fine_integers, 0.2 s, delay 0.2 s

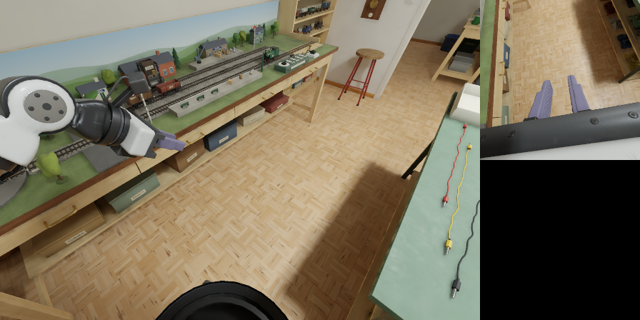R 613 53 377, 42 -58 -70, -82 -58 -1, 26. Base. Head -12 45. Camera 248 -17 663, 69 -15 -71, -21 -98 0
61257,5255,37685,23218,-12087,9764,2559,0,0,0,-2093,7871

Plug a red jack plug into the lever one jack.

61362,5239,37614,23217,-12084,9748,2559,6293,3615,-1599,-2094,7872
